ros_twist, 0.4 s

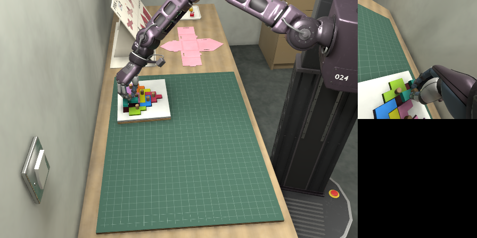R 186 -682 73, 0 0 -100, 78 -63 0, 5, tips 13 30 105, 20 48 105, 5 48 106, -8 35 52, -18 33 47. Base. Camera 1039 -305 788, -72 -18 -67, -23 97 -1

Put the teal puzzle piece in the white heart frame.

twist: {linear: {x: -0.001, y: 0.000, z: -0.018}, angular: {x: -0.06, y: -0.03, z: 0.10}}
gripper: {position: 0.000}
thumb: {thumb_x: 0.000, thumb_y: 0.000, thumb_z: 0.000}
index: {index_x: 0.000, index_y: 0.000, index_z: 0.000}
middle: {middle_x: 0.000, middle_y: 0.000, middle_z: 0.000}
ring: {ring_x: 0.000, ring_y: 0.000, ring_z: 0.000}
little: {little_x: 0.000, little_y: 0.000, little_z: 0.000}
cmd_vel: {linear: {x: 0.000, y: 0.000}, angular: {z: 0.000}}
